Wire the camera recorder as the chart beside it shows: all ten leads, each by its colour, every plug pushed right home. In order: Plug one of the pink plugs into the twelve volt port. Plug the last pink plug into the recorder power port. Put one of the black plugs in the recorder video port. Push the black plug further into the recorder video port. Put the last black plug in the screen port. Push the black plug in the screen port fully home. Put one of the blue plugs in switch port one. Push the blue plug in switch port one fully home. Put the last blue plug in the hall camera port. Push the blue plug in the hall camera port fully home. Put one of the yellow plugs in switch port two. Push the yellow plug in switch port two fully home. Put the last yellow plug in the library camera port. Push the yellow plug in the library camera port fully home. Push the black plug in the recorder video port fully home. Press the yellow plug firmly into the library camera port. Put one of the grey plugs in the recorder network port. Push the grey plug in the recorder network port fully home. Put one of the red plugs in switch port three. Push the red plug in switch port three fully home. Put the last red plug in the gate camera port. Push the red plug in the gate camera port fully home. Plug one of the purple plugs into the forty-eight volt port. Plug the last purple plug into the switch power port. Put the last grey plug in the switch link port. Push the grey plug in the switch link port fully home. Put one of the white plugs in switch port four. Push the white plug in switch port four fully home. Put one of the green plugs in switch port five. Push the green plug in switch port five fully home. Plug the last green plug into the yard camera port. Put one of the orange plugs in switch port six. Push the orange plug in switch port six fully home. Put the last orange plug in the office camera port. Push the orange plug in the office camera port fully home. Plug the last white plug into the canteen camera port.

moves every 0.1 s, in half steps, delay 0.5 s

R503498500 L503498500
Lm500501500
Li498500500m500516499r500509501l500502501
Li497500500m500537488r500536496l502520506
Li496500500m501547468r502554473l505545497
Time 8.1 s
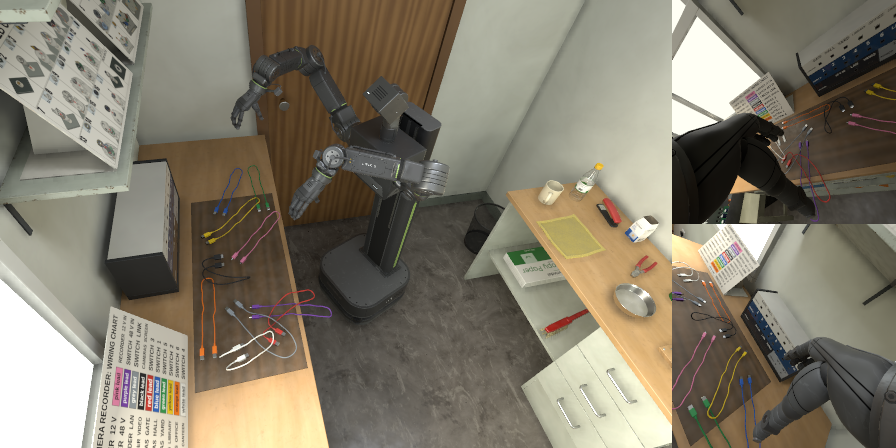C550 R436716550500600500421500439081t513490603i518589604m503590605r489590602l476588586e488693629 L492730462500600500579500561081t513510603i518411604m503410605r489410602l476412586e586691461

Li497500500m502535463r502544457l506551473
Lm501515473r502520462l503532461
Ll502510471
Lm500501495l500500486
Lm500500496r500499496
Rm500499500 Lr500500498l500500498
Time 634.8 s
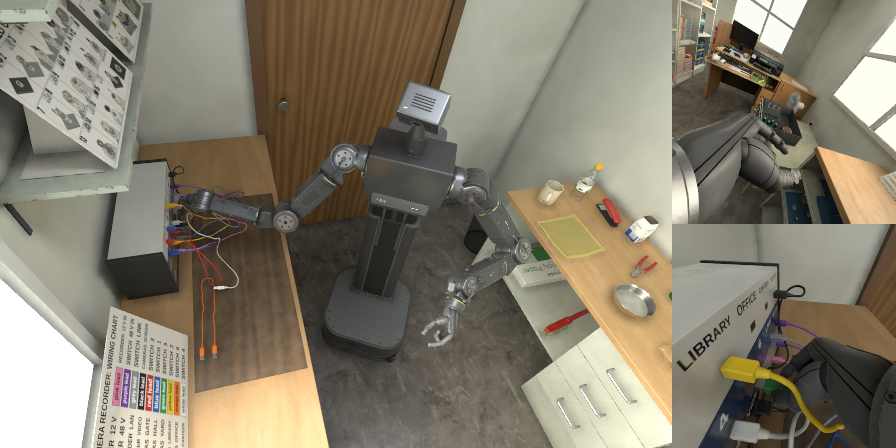C550 R372789502441580488493509599004t511527605i514548606m505538554r491536548l482535543e475764480 L590771372414537465459489590013t513479604i513443605m505464563r492466555l482467550e677763454

R497498500
R494498500500498500500
R493498499
R493498499
hold
R496498499
R496498499
R494498500
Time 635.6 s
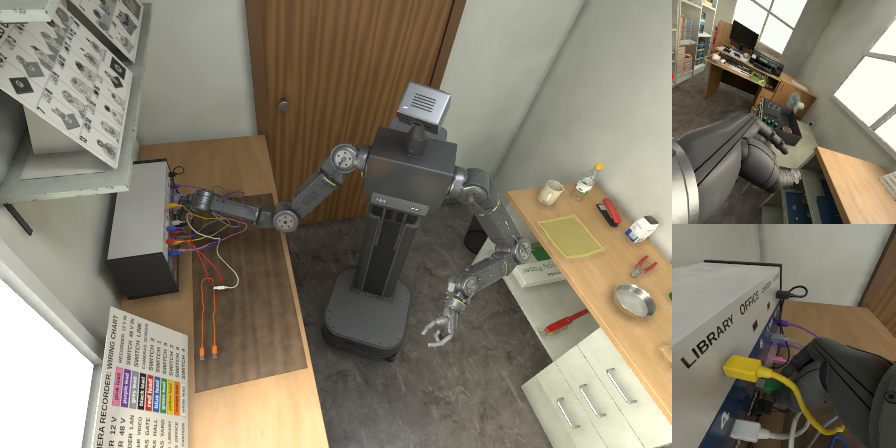C550 R372789502441580488491508599004t511527605i514548606m505538554r491536548l482535543e475764481 L590771372414537465459489590013t513479604i513443605m505464563r492466555l482467550e677763454

R494498500
hold
hold
R497498500
hold
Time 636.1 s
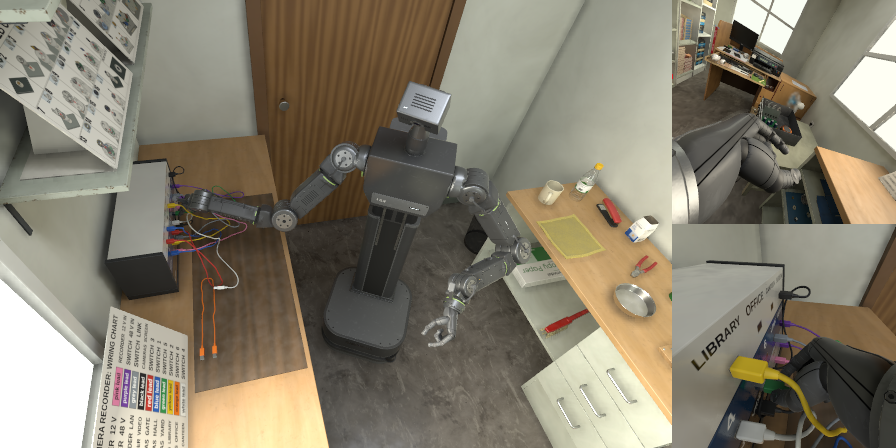C550 R371789501441580488491509599004t511527605i514548606m505538554r491536548l482535543e474763481 L590771372414537465459489590013t513479604i513443605m505464563r492466555l482467550e677763454

hold
hold
hold
hold
hold
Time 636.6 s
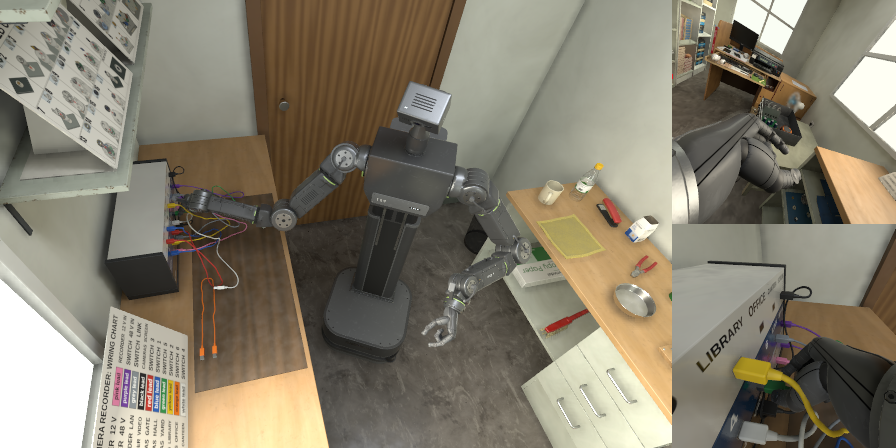C550 R370789501441580487491509599004t510527605i514548606m505538554r491536548l482535543e474763481 L591771372414537465459489590013t513479604i513443605m505464563r492466555l482467550e677763454

R499500501503494506500t504512497i502488496
R499500501506488511500t504513496i502486495
R499500501508482515500t504514496m500500499r500500499
R499502499509480517500l500500499
R497502500
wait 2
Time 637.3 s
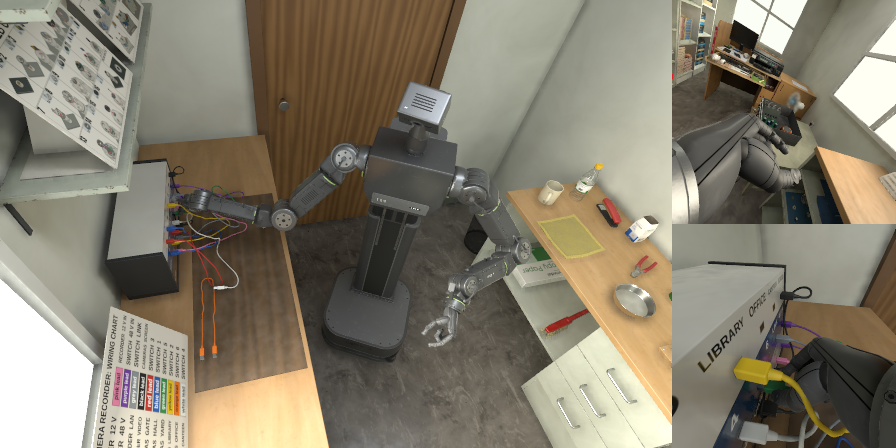C550 R370789501440579487489508599004t510527605i514548606m505538554r491536548l482535543e475764481 L591771372414537465459489590013t513479604i513443605m505464563r492466555l482467550e677763454

R496500499
hold
hold
hold
R494502497t504516495i503482493
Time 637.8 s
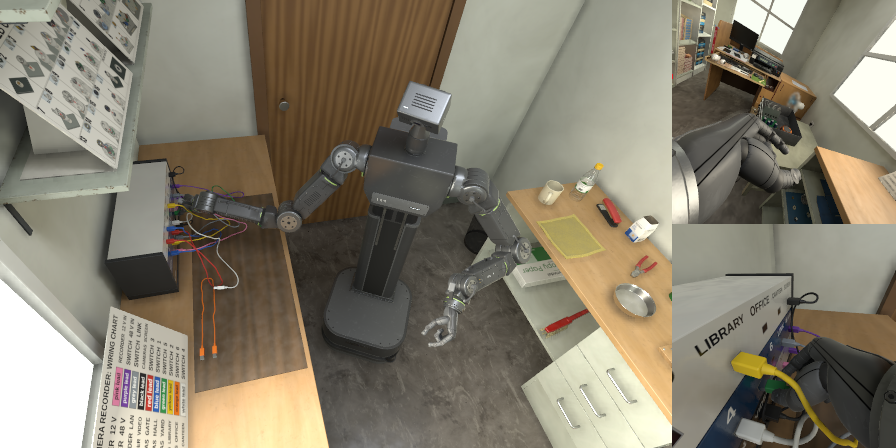C550 R370789501435575485479502598003t510528604i513549606m506538553r491536547l481535543e478767483 L591771372414537465459489590013t513479604i513443605m505464563r492466555l482467550e677763454

R491502495t506526489i506472486m500499501r500500501l501500501
R490502493t507535482i508464478
R488502492
R491502492m500501499r500500499
Rl500500499
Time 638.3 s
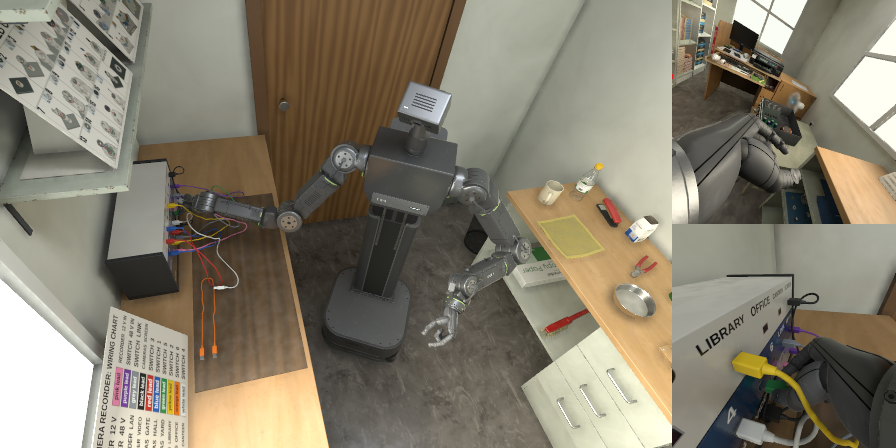C550 R370788501435575485479502598003t510528604i513549606m506538553r491536547l481535543e478767483 L591771372414537465459489590013t513479604i513443605m505464563r492466555l482467550e677763454

Ri508463477
hold
R494504495500498500500
hold
hold
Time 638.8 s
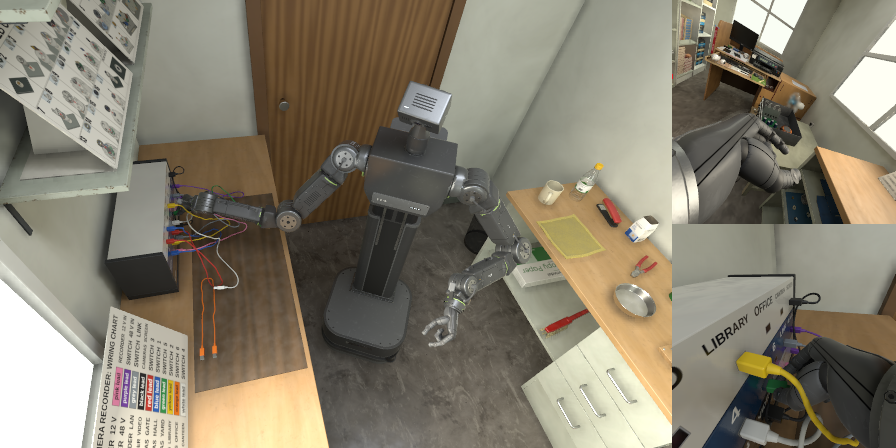C550 R369788501435574485479502598001t509530604i513550606m506538553r492536548l482535543e477767483 L591771372414537465459489590013t513479604i513443605m505464563r492466555l482467550e677763454

hold
R499500499t508529486i507467482r500501500
R501498501t507526488i506469484
R501498501t506519493i504477490m500500502r500500501l500500501
Rt504504498i501494496m500499506r500499503l500499503
Rt503493501i499506499r500498507l501498506
Rt503491501i499507499r500499504l500499504
Rt503491500i499507499m500500502
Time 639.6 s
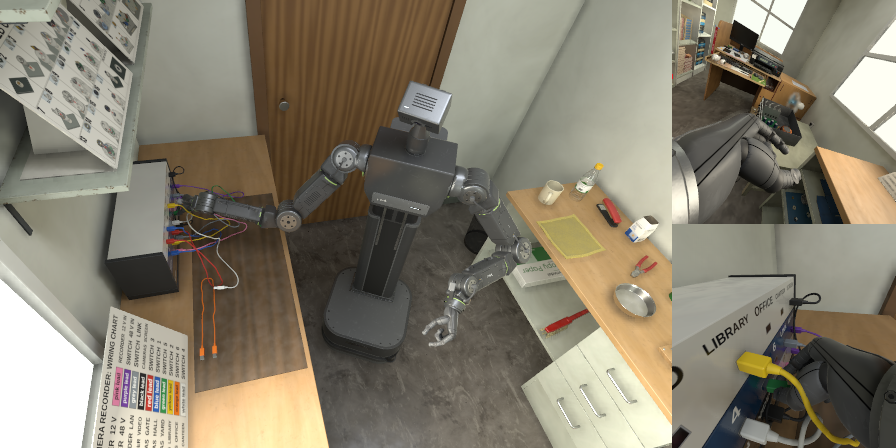C550 R369788501435574485479502598001t509530604i513550606m506538553r492536547l482535542e477767483 L591771372414537465459489590013t513479604i513443605m505464563r492466555l482467550e677763454

Rt502493500i500504500m500500502r500500502l500500501
Ri500501500
R504498501m500500502l500500501
R511500502r500500501l500500501
R520502505t501500500
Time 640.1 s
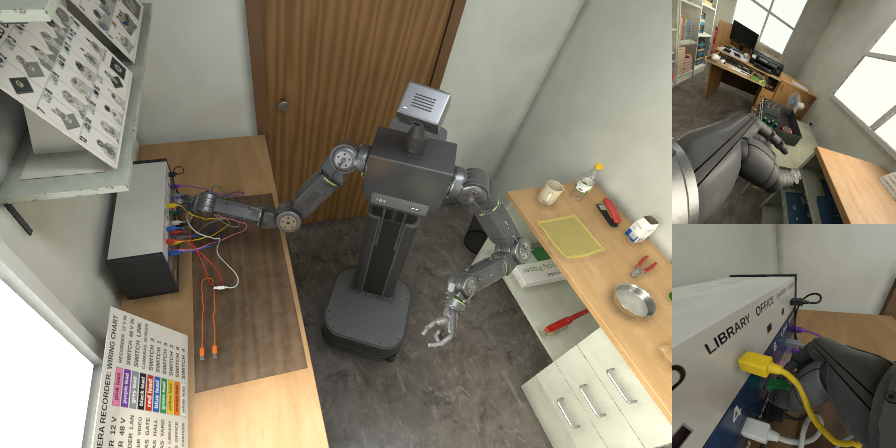C550 R369788501435574484478502598012t512522605i513556605m506537559r492535552l482534548e477767483 L590771372414537465459489590013t513479604i513443605m505464563r492466555l482467550e677763454

R527506506t500501500m500500501r500499501
R529506507l501499501
R523506504t499502500
hold
R506500503t499502500
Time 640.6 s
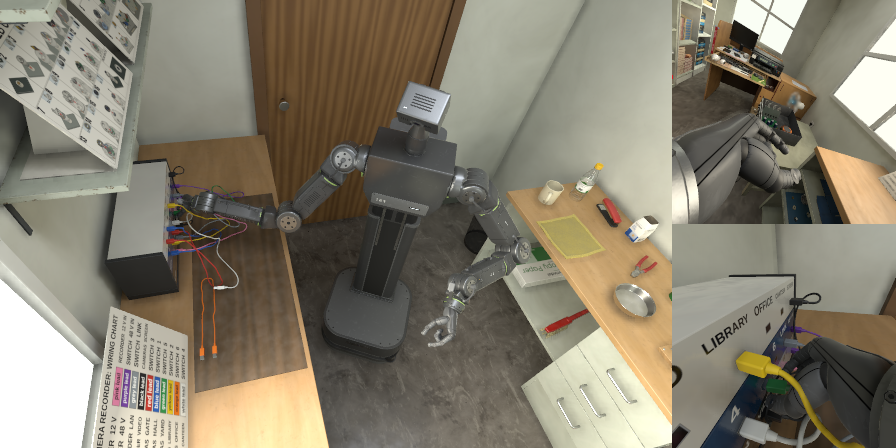C550 R370789501435574484478502598016t514519605i513558605m506537561r492534555l482533549e478768483 L590771372414537465459489590013t513479604i513443605m505464563r492466555l482467550e677763454

Rt499502500i500498500
Rt499505500i500496500
Ri500496500
Rt500504500i500495500
Rt500504500i500495500
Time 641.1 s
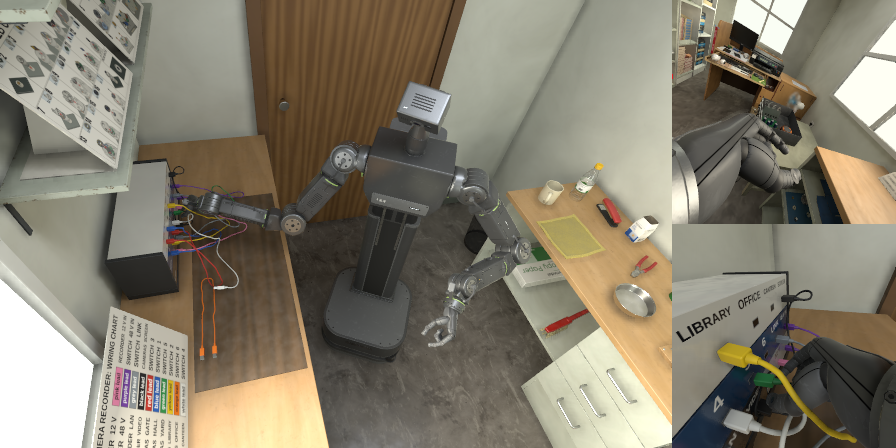C550 R373790502435574484479502598014t513521604i513558605m506537562r492534555l482532550e482770483 L590771372414537465459489590013t513479604i513443605m505464563r492466555l482467550e677763454

Rt500504500i501495500
Rt500504500i501495500
Rt500505500i501495500
Rt500505500i501495500
Rt500505500i501494500
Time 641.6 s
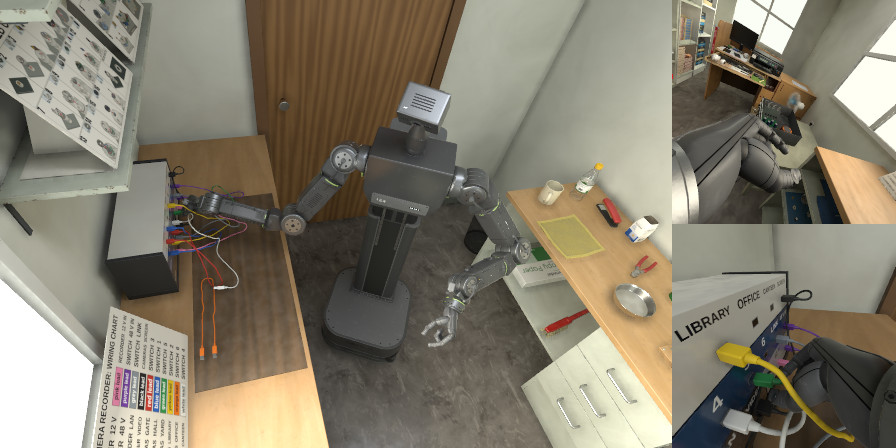C550 R373790502435574484479502598005t513527605i513552605m506537562r492534555l482532550e482770483 L590771372414537465459489590013t513479604i513443605m505464563r492466555l482467550e677763454

Rt500505500i501494499
R497498497t500506500i501494499
R491498495t500507499i501493498
R488498492t500507498
R487500491t502513496i502487495m500499499r500500498l500501499
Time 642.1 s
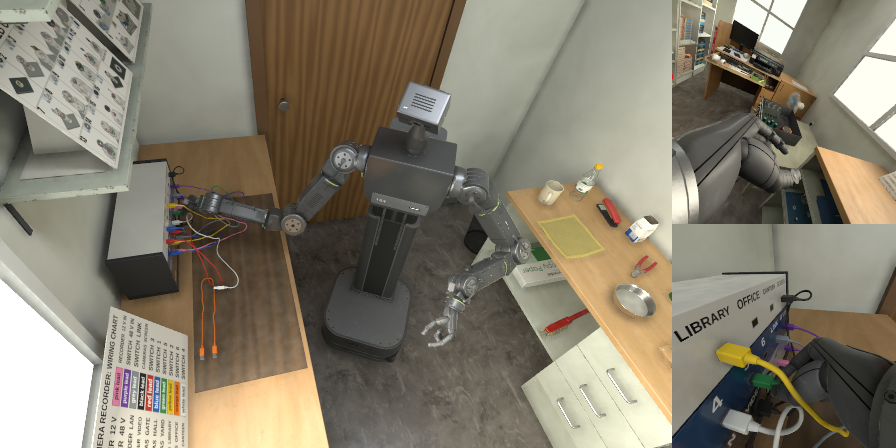C550 R373790502435574484479502598000t513532605i514547606m506537562r492534555l482532550e482770483 L590771372414537465459489590013t513479604i513443605m505464563r492466555l482467550e677763454

R487500488t503518493i502482492m500500497l500500498
R485500489t503519493i502481491r500500497l501500498
R484502491m500500497l501500498
R484502491m500500497r500500498l501500498
R485504492i503479491r500500498l500500498
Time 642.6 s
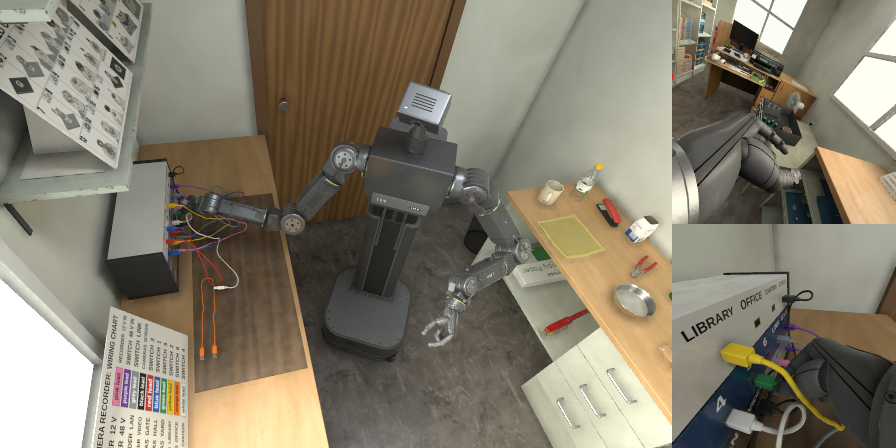C550 R373790501435574485479502598000t511536605i515544606m506537562r492534555l482533550e481769483 L591771372414537465459489590013t513479604i513443605m505464563r492466555l482467550e677763454

Rm500500497r500500498l500500498
Rr500500498l500500498
Rt505515494r500500498
Rm500500498r500501498l500501498
Rm500500498
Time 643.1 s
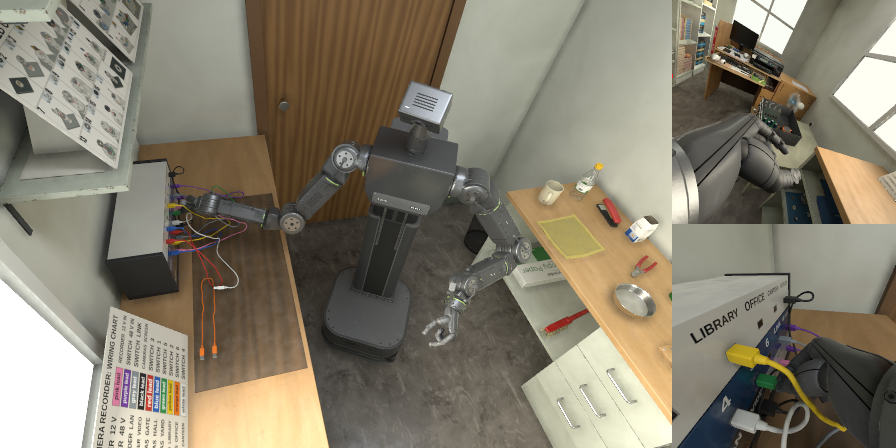C550 R372789500435574485479502598000t509540604i514546606m506537558r492533552l483533546e480768482 L591771373414537465459489590013t513479604i513443605m505464563r492466555l482467550e677763454

Rm500500498
R496500499m500500498r499501499l500501499
R499500499m500500498
R500500500m500500498
R500500500t505512495i503481492m500500499
Rt504501499i501492497m500499503r500500503l500500502
R500498500t503489500i499505499m500498506r500499507l501498506
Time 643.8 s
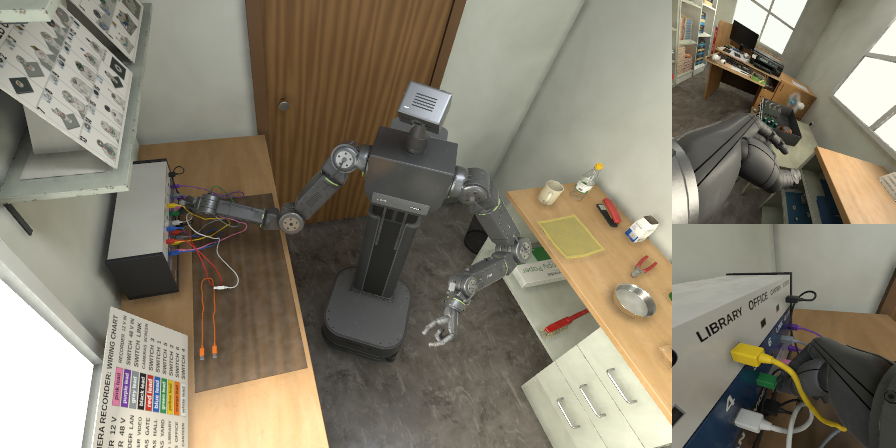C550 R371789500435574485479502598000t509540604i513546606m506538555r492534548l482534543e479768482 L591771372414537465459489590013t513479604i513443605m505464563r492466555l482467550e677763454

Rt502485500i498509499m500500505
Rt502485500i499510499m500500503l500499503
Rt501488499i499509499m500500502r500500502l500500502
Rt500491499m500500502
hold
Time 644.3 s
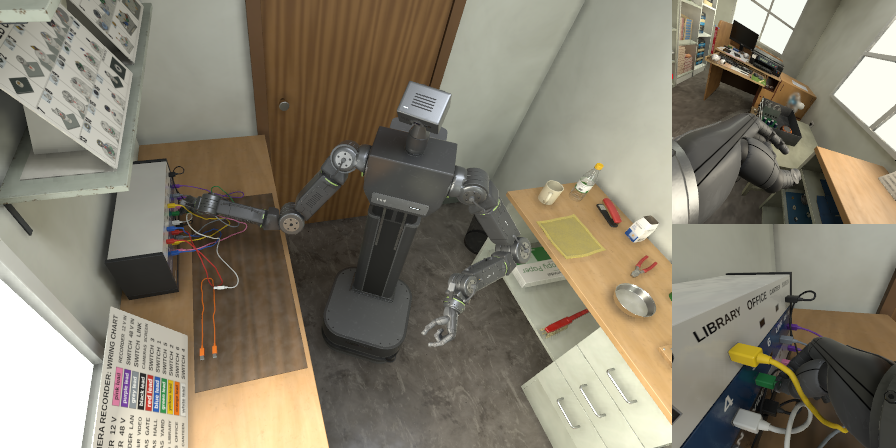C550 R371789500435574485479502598000t511538604i514546606m505538556r491535549l482534544e480769482 L590771372414537465459489590013t513479604i513443605m505464563r492466555l482467550e677763454

R504498501t500497500i500499501m500500501
R510494504t500500501i500497501
R513492504t500501501m500499501
R512490508t499502501
R512490511t499503501
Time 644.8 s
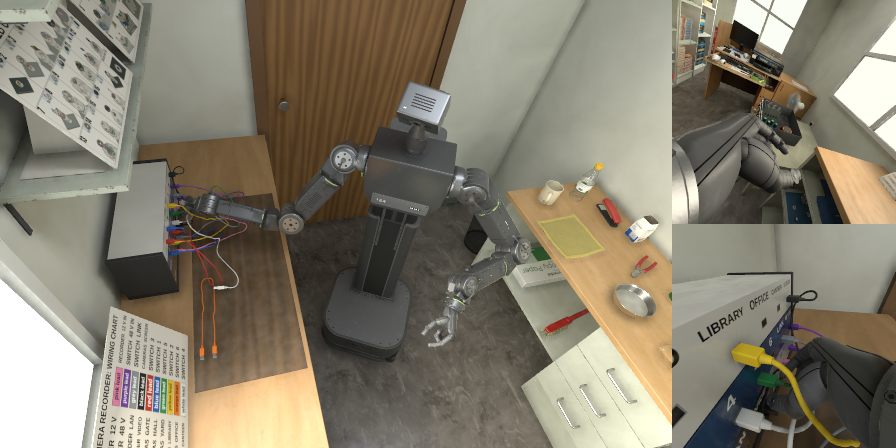C550 R371789500435574484479502598016t513520604i512558604m506537561r491534555l482533550e480769482 L590771372414537465459489590013t513479604i513443605m505464563r492466555l482467550e677763454

R515488516t499503500e510512509
R518486522t500503500
R521484524
R523482529t500502500
R524482530
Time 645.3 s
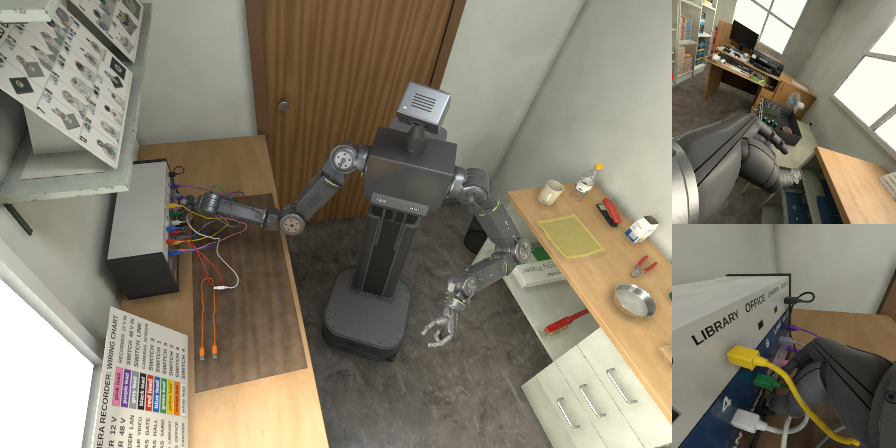C550 R372788501435574484478502598014t513520605i512555605m506536562r491534555l482533550e481769482 L590771372414537465459489590013t513479604i513443605m505464563r492466555l482467550e677763454

R527480533
R532480537t500499500
R538478545t500499500
R542474549
R552474550
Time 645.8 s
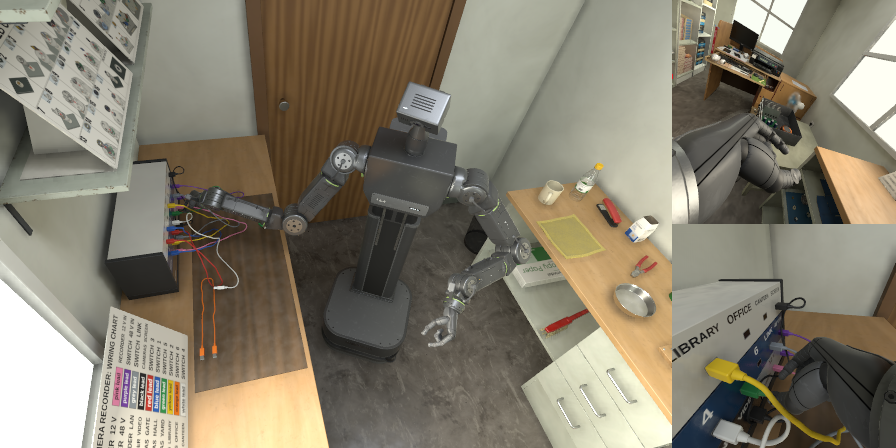C550 R376785506435574484478502598010t513524605i512555605m506536562r491534555l482533550e484772484 L590771372414537465459489590013t513479604i513443605m505464563r492466555l482467550e677763454

R561474546
R566476540
R571480534e543516482
R565484526e540512477
R555486517
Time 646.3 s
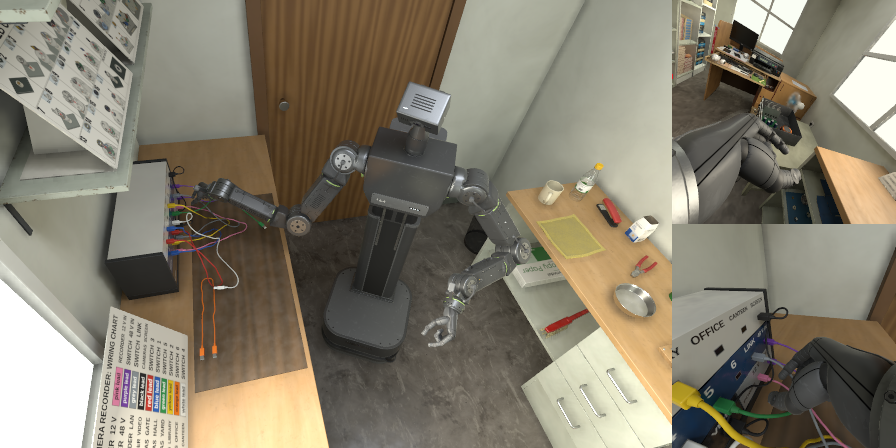C550 R384781514435574484478502598010t512523605i512555605m506536562r491534555l482533550e488775487 L590771372414537465459489590013t513479604i513443605m505464563r492466555l482467550e677763454

R539492511
hold
R509498505
hold
hold
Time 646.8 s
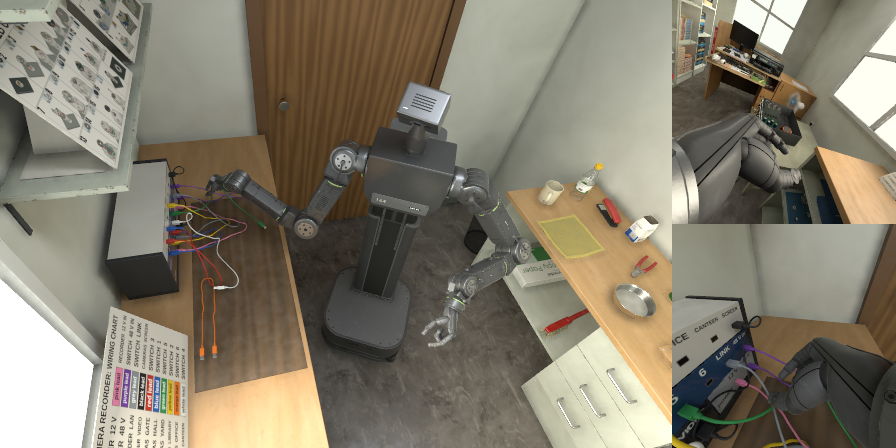C550 R396777520435574484478502598010t512523605i512555605m506536562r491534555l482533550e494778486 L590771372414537465459489590013t513479604i513443605m505464563r492466555l482467550e677763454

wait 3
R509502505500498506500t500498500i500502500
R518508510498494511500
R538516521496484526500t500499500
R557524530491476537500
R570530539487462542500
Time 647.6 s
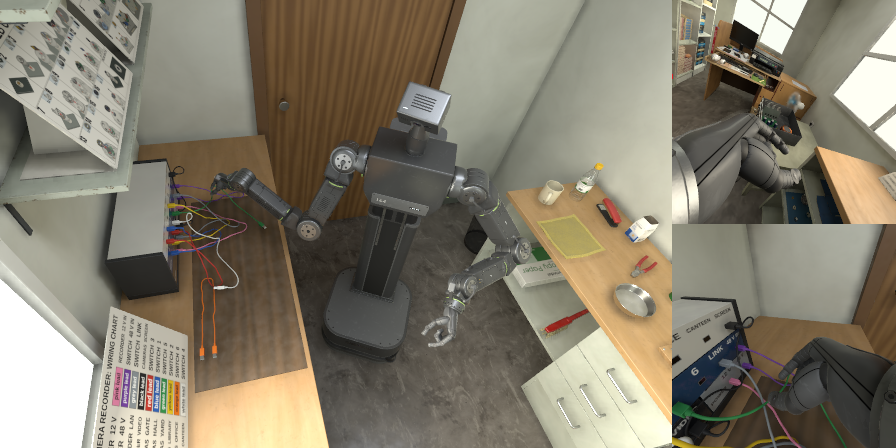C550 R399777521435574484479502598010t512523605i512555605m506536562r491534555l482533550e497779484 L590771372414537465459489590013t513479604i513443605m505464563r492466555l482467550e677763454

R573532541486452539500e643528634
R563528541491438522500e624508679
R550524534499428507500e594482706
R537522528504422496500
R531520522508418491500e543426724
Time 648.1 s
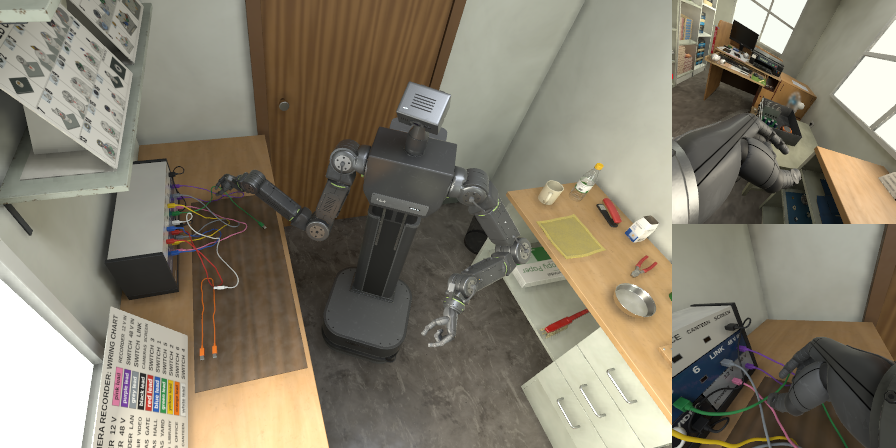C550 R405780523427564476470501595013t512522605i513557605m506536562r491534555l482533550e506783488 L590771372414537465459489590013t513479604i513443605m505464563r492466555l482467550e677763454

R529522521509418490500e523398720
R529522521511418491500e503388691
R531522522512418492500e482398645
R529522521514418494500e463422598
R528520517515418495500
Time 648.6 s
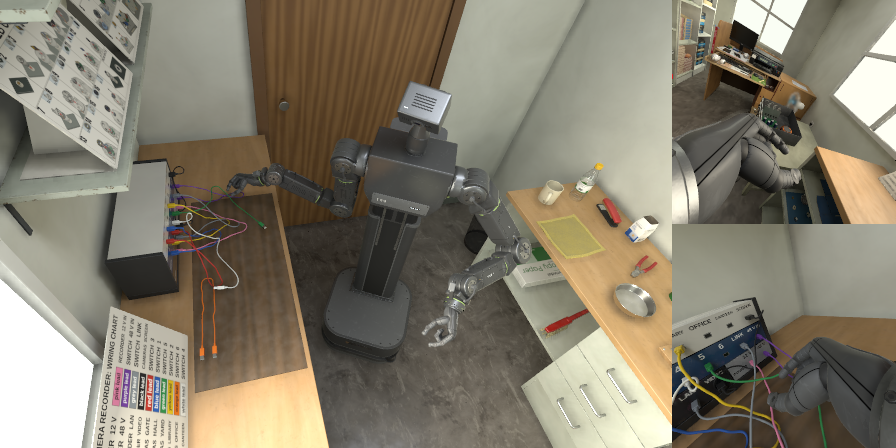C550 R416785528443557441427499569013t512522605i513557605m506536562r491534555l482533550e530782528 L591771372414537465459489590013t513479604i513443605m505464563r492466555l482467550e677763454

R526520513514418496500
R526518510514418499500
R525520509513418501500
R525522509513422504500
R523526507511430502500e428468514
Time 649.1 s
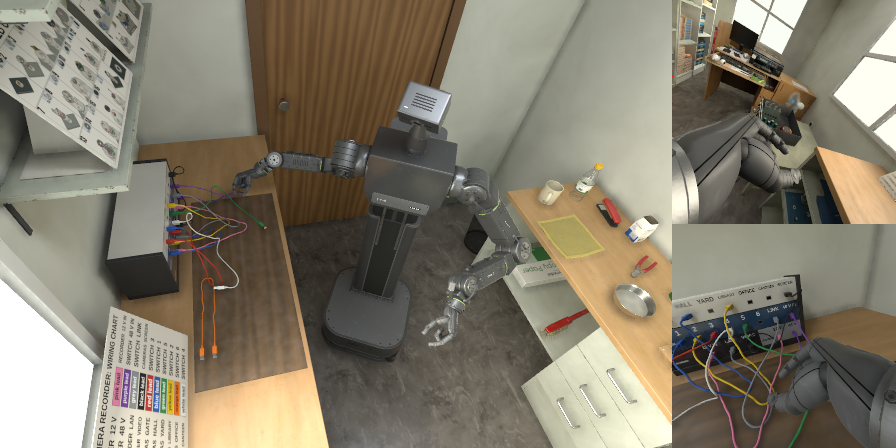C550 R423790531480564426403499525013t512522605i513557605m506536562r491534555l482533550e529766554 L591771373414537465459489590013t513479604i513443605m505464563r492466555l482467550e677763454

R520534505510446504500e443470513
R513540504507462501500e455480505
R509542502e472490501
R504536501503490500500e482496500
R503524500e492498500
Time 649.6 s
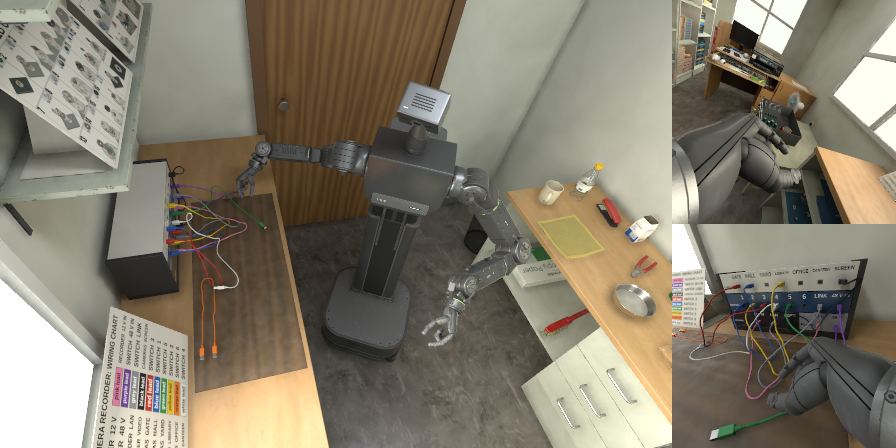C550 R430795534523572434406499466013t512522605i513557605m506536562r491534555l482533550e513758561 L590771372414537465459489590013t513479604i513443605m505464563r492466555l482467550e677763454

hold
hold
hold
hold
R500500500
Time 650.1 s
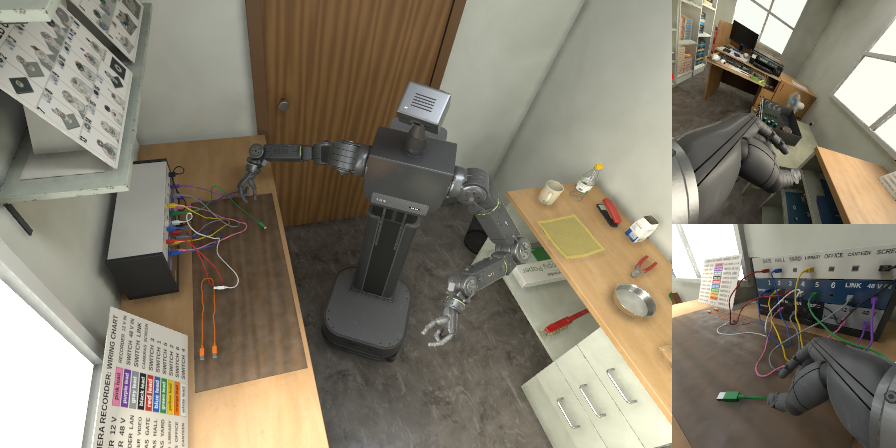C550 R432802534533574441413500451013t512522605i513557605m506536562r491534555l482533550e508756561 L590771372414537465459489590013t513479604i513443605m505464563r492466555l482467550e677763454

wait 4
R507502490500496500500t500499500i500501500
R513508479501492501500
R523516462500486503500
R531524447502480504500
R539530436502476504500e511514491
R543532428502474504500e506504497
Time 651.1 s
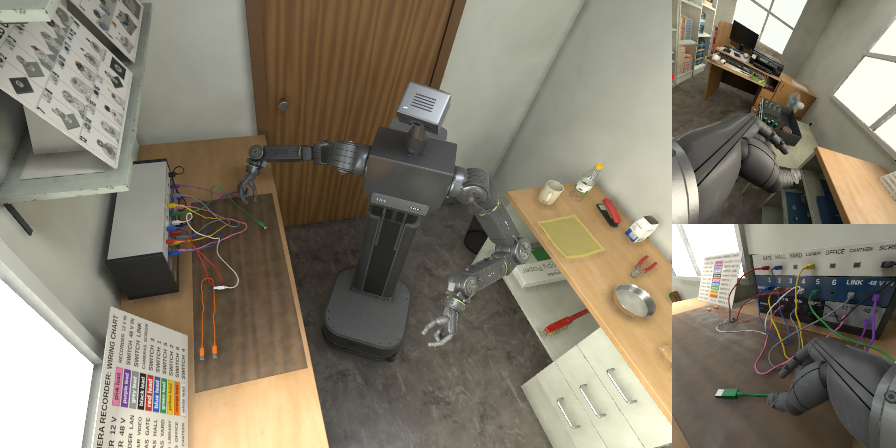C550 R432803534533574441413500451013t512522605i513557605m506536562r491534555l482533550e507756561 L590771372414537465459489590013t513479604i513443605m505464563r492466555l482467550e677763454

R540536434500476503500e504502498
R535536446500480503500
R526536462
R517534475
R511528485
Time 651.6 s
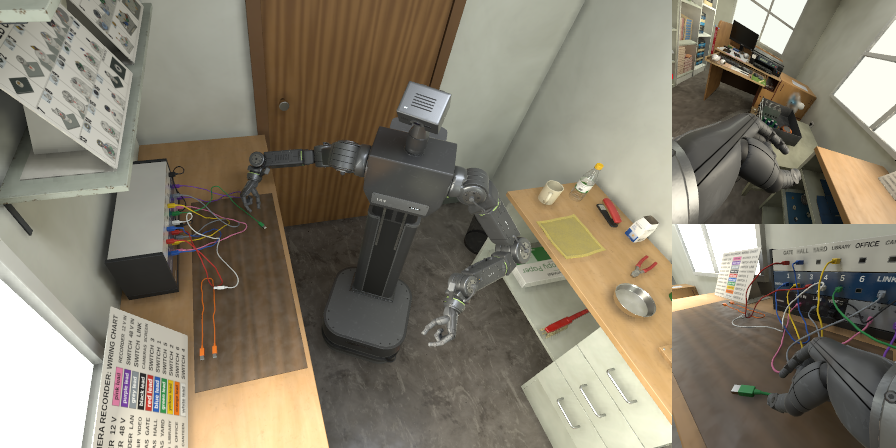C550 R437808526538575446419499441014t512521605i513558605m506536562r491534555l482533550e509758560 L590771372414537465459489590013t513479604i513443605m505464563r492466555l482467550e677763454

R507522493500498500500
hold
hold
hold
Rt500504500i500496500
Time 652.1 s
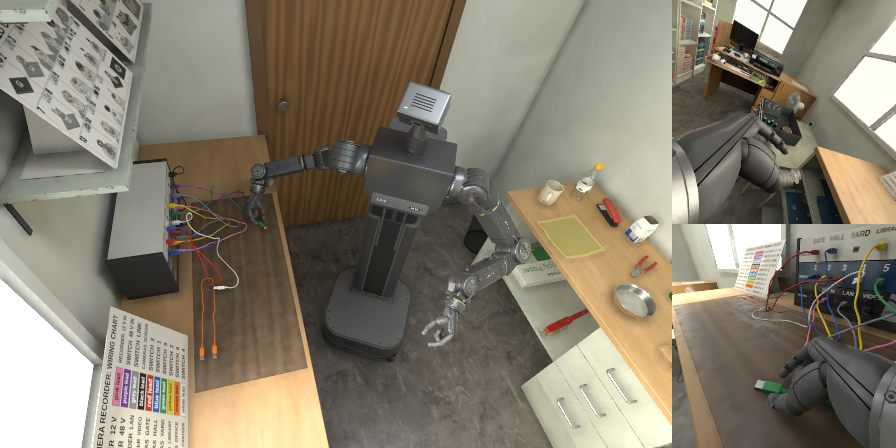C550 R443815517542576451426498433014t512521605i513558605m506536562r491534555l482533550e510759559 L590771372414537465459489590013t513479604i513443605m505464563r492466555l482467550e677763454

Rt500506500i500494500
Ri500494500
Rt500505500i500494500
Rt500505500i501494500
Rt500505500
Rt501504498i501495498
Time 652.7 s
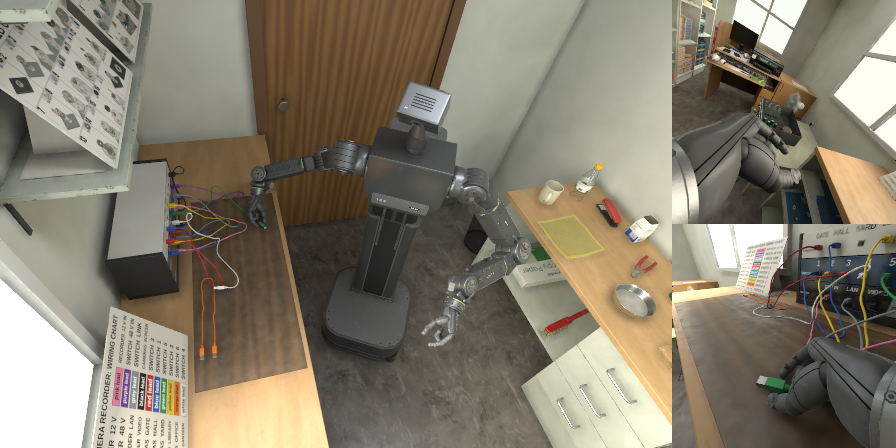C550 R443817516543576451426498432011t512523605i513556606m506536562r491534555l482533550e510761558 L591771372414537465459489590013t513479604i513443605m505464563r492466555l482467550e677763454

Rt501509496i502490496m500500498r500500498l500500499
Rt501512495i502487495m500500497l500500498
Rr500500497l501500498
Rt501512496m500500497l501501498
Rm500500497r500500498l501501498
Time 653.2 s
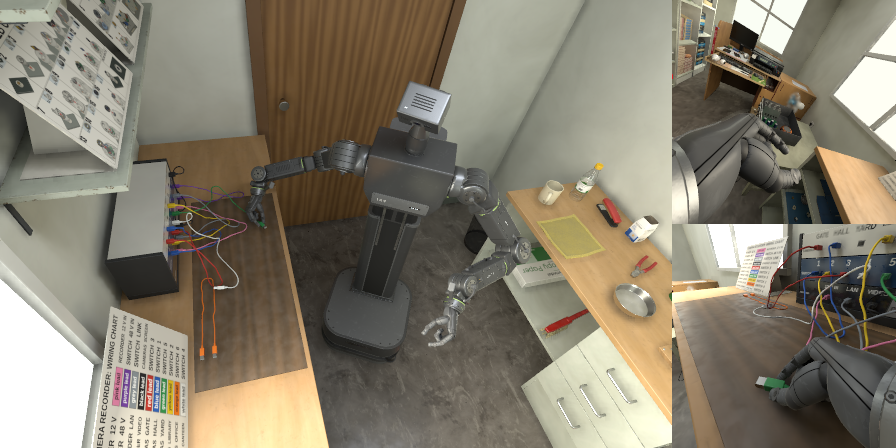C550 R443817516543576451426498432004t512528605i513551606m506536562r491534555l482533550e510761558 L591771372414537465459489590013t513479604i513443605m505464563r492466555l482467550e677763454

Rr500500498l500500498
Rm500500497r500500498l500500498
hold
R500496500m500500497r500500498l500500498
R500490500
